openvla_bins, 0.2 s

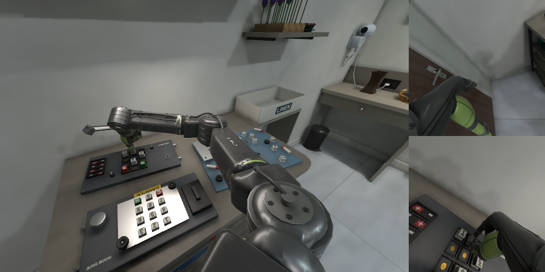R -320 55 663, 0 82 57, -39 -53 76, 6, tips 16 32 124, 16 60 126, 7 45 63, -10 43 56, -22 42 51. L -555 340 -50, 0 82 58, 81 33 -48, 96, tips 15 12 123, 21 -106 124, 4 -106 125, -13 -107 122, -28 -104 102. Base. Head -54 35. Camera 475, 0 -82 -58

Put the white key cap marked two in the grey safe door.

128 131 131 128 128 128 0 128 128 128 128 128 128 128 128 128 128 128 128 128 128 128 128 128 128 128 128 128 255 128 128 128 128 128 128 128 128 128 128 128 128 128 128 128 128 128 128 128 128
